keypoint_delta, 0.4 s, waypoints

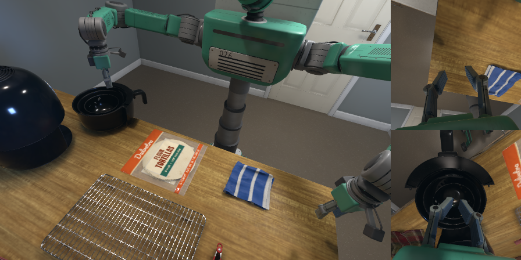R -342 457 740, 1 100 -2, 34 -2 -94, 15. L 401 522 235, -1 100 9, -100 0 -10, 41. Base. Camera 634, 4 69 72, 100 -6 0

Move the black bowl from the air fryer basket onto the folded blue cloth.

R432526533496500504496502503 L499499501 B500500500
